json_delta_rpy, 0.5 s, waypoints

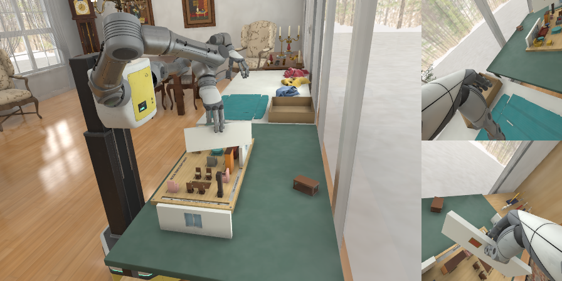R 545 -270 221, 1 -1 -100, 39 -92 1, 8, tips 17 38 133, 25 63 135, 7 63 135, -11 47 60. L 473 540 236, 0 0 -100, -87 50 0, 104, tips 9 10 133, 25 -112 135, 7 -113 135, -11 -113 131. Base. Camera 786 -1186 596, -26 88 -41, 97 25 -8

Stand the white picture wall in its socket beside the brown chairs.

{"right": {"position": {"x": -51.5, "y": -150.7, "z": -13.5}, "rotation": {"roll": -0.7, "pitch": 0.2, "yaw": -21.2}, "grip": 0.00, "thumb": {"thumb_x": 0.5, "thumb_y": 25.0, "thumb_z": -10.0}, "index": {"index_x": -2.2, "index_y": -12.4, "index_z": -4.8}, "middle": {"middle_x": -0.8, "middle_y": -11.5, "middle_z": -5.6}, "ring": {"ring_x": 0.0, "ring_y": -0.6, "ring_z": 0.1}}, "left": {"position": {"x": -0.2, "y": -0.2, "z": 0.1}, "rotation": {"roll": 0.1, "pitch": 0.0, "yaw": 0.0}, "thumb": {"thumb_x": 0.0, "thumb_y": -0.1, "thumb_z": 0.0}}, "base": {"forward": -0.1, "left": 0.0, "turn_left": 0.0}}
